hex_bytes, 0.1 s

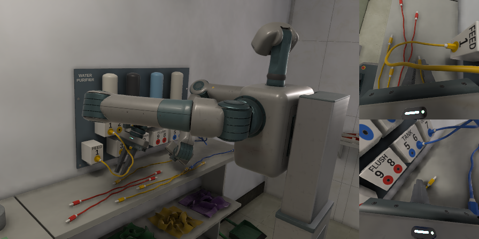R -7 551 1411, -22 41 89, 78 62 -9, 0. L -223 534 1128, -33 89 -32, -87 -16 46, 21. Camera 590, 2 25 97, 100 -6 0

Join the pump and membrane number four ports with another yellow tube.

81F8038037327DE7E4FFF7FA803806800800800D5F
